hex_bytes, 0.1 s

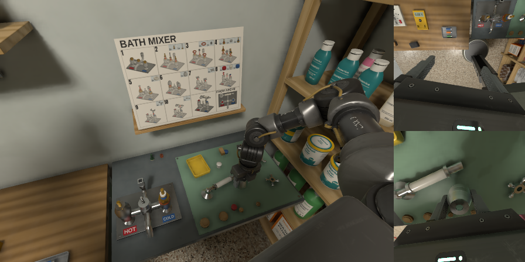R 195 707 426, 0 100 1, 91 0 41, 52. L -401 229 104, 0 100 0, 100 0 7, 110. Base. Head -27 43. Camera 760, 0 69 73, 100 0 0

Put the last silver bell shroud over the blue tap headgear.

8246F078B8008008009E0800800800800800800000800800800800800
